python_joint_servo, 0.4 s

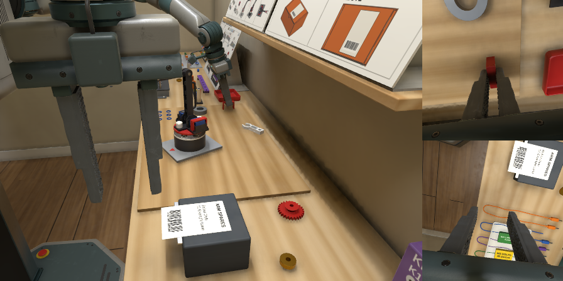R joints 112 76 -100 122 -79 97 -51, 456 -429 245, 0 0 -100, 99 13 0, 50. L joints 98 47 -122 94 79 -54 58, 695 347 39, 27 2 -96, -9 100 0, 13. Torso joints 697. Camera 522 -689 433, 9 88 -47, 99 -10 0
right.servo_j([1.959, 1.326, -1.745, 2.129, -1.386, 1.687, -0.895])
right.gripper.move(0.050)
left.servo_j([1.710, 0.814, -2.132, 1.643, 1.374, -0.939, 1.019])
left.gripper.move(0.013)
torso.move(0.697)

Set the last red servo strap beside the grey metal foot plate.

right.servo_j([1.959, 1.326, -1.745, 2.127, -1.385, 1.688, -0.896])
left.servo_j([1.767, 0.809, -2.153, 1.828, 1.301, -0.992, 1.214])
left.gripper.move(0.000)
